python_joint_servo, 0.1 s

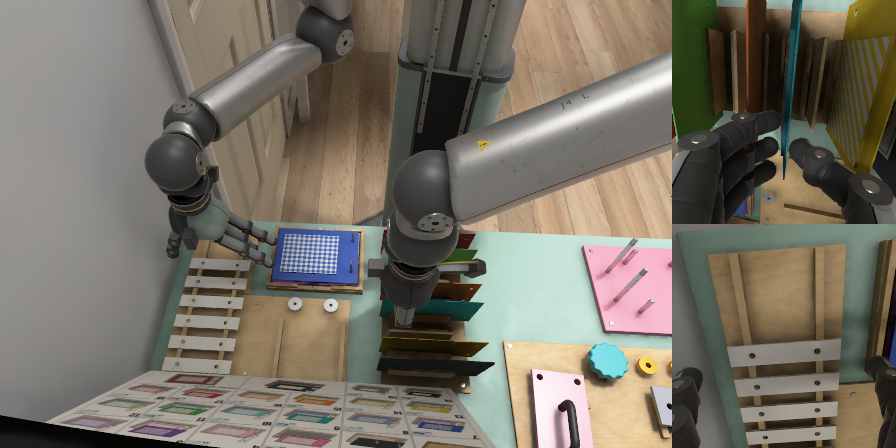R joints -2 -5 29 97 -41 -95 -90, 413 -337 51, 0 2 -100, -20 98 2, 126, tips 0 -76 145, 23 101 131, 0 74 147, -23 102 129. L joints 80 5 -117 80 -61 4 -3, 447 -5 117, -16 -3 -99, 97 20 -16, 8, tips 0 13 145, 23 -12 146, 0 -12 147, -23 -12 147. Torso joints 913. Base. Camera 793 0 783, -55 -17 -82, -26 96 -2
right.servo_j([-0.030, -0.096, 0.509, 1.702, -0.716, -1.657, -1.575])
right.gripper.move(0.126)
right.move_thumb(0.000, -0.076, 0.145)
right.move_index(0.023, 0.101, 0.131)
right.move_middle(0.000, 0.074, 0.147)
right.move_ring(-0.023, 0.102, 0.129)
left.servo_j([1.391, 0.089, -2.043, 1.395, -1.065, 0.065, -0.044])
left.gripper.move(0.008)
left.move_thumb(0.000, 0.013, 0.145)
left.move_index(0.023, -0.012, 0.146)
left.move_middle(0.000, -0.012, 0.147)
left.move_ring(-0.023, -0.012, 0.147)
torso.move(0.913)
base.move(0.000, 0.000, 0.000)

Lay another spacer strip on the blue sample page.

right.servo_j([-0.037, -0.087, 0.496, 1.697, -0.711, -1.643, -1.562])
right.move_index(0.023, 0.103, 0.129)
left.gripper.move(0.007)
left.move_thumb(0.000, 0.014, 0.145)
left.move_index(0.023, -0.011, 0.147)
left.move_ring(-0.023, -0.012, 0.146)
